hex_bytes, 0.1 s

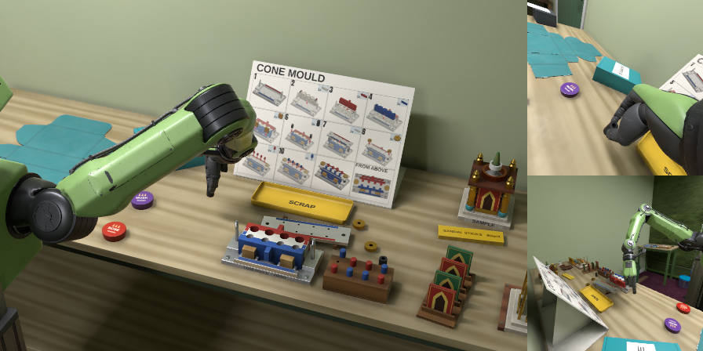R -117 1078 1503, -15 99 -1, -24 -2 97, 5, tips 15 32 124, 16 58 125, 7 45 63, -10 43 56. Base. Camera 1180, 0 57 82, 100 -1 0

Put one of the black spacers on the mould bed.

83C8017A87FC81B7D5FFF800800800800800800800800800800800800800800800
